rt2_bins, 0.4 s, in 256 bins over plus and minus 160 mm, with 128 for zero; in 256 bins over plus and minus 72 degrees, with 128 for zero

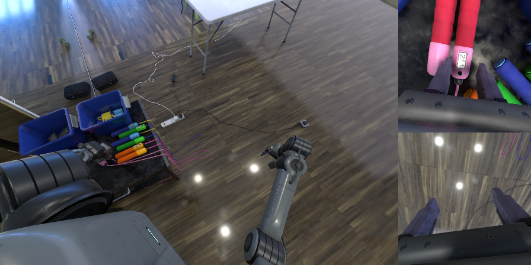R 579 -107 169, 0 0 -100, 0 100 0, 94. L 1 608 38, -8 33 -94, 97 25 0, 44. Base. Head 43 66. Camera 203 41 900, 30 28 -91, 68 -73 0

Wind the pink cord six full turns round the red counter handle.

0 128 128 128 128 128 128 0 123 132 113 128 128 128 136 128 128 128 128 128
